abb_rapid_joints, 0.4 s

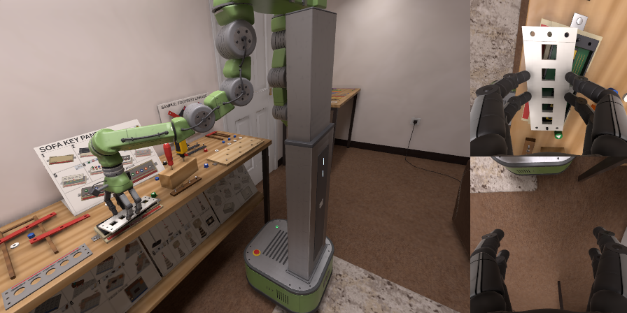R joints 101 -17 9 73 160 78 57, 67 -422 639, -1 0 -100, 100 -1 -1, 126, tips 18 -74 147, 18 74 147, -18 74 147, -18 -74 147. L joints 65 7 49 38 145 108 -86, 326 657 872, 0 7 -100, 97 23 2, 50, tips 18 31 146, 18 -35 147, -18 -35 147, -18 34 147. Torso joints 790. Base. Camera -381 857 1330, 59 -69 -43, -78 -62 -9
T_ROB_R: MoveAbsJ [101.0,-16.8,9.4,73.3,159.8,78.0,56.6], vmax, fine, tool0;
T_ROB_R: g_MoveTo 126.1;
T_ROB_R: Set_thumb [18.4,-73.9,146.7];
T_ROB_R: Set_index [18.4,73.7,146.7];
T_ROB_R: Set_middle [-18.4,73.7,146.7];
T_ROB_R: Set_ring [-18.4,-73.7,146.7];
T_ROB_L: MoveAbsJ [65.0,6.6,49.3,37.8,145.4,108.2,-86.3], vmax, fine, tool0;
T_ROB_L: g_MoveTo 50.5;
T_ROB_L: Set_thumb [18.5,31.3,146.4];
T_ROB_L: Set_index [18.4,-35.2,147.0];
T_ROB_L: Set_middle [-18.4,-35.3,146.7];
T_ROB_L: Set_ring [-18.4,34.0,146.8];
Set_torso [790.4];
Set_base [0.0,0.0,0.0];

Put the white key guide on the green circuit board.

T_ROB_R: MoveAbsJ [101.1,-16.8,9.4,73.2,159.9,78.1,56.4], vmax, fine, tool0;
T_ROB_R: Set_index [18.4,73.6,146.7];
T_ROB_R: Set_middle [-18.4,73.6,146.7];
T_ROB_R: Set_ring [-18.4,-73.6,146.7];
T_ROB_L: MoveAbsJ [63.8,9.0,48.2,35.8,146.9,106.7,-93.3], vmax, fine, tool0;
T_ROB_L: g_MoveTo 35.5;
T_ROB_L: Set_thumb [18.5,12.4,140.5];
T_ROB_L: Set_index [18.4,-5.4,138.0];
T_ROB_L: Set_middle [-18.4,-6.3,138.7];
T_ROB_L: Set_ring [-18.4,6.1,138.8];
Set_base [0.0,-0.1,0.0];
